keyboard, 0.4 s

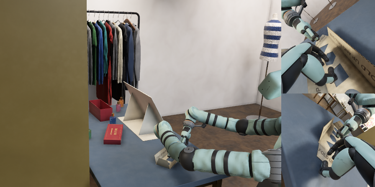R 269 702 1434, -8 99 -13, -54 -15 -83, 9, tips 14 24 91, 15 55 91, 5 36 62. L 187 697 1314, 0 100 0, -54 0 -84, 9, tips 14 -24 90, 14 -55 92, 5 -36 62. Base. Camera 707, 1 27 96, 100 -3 0

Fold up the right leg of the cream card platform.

R> d1 f5 w1 L> f12
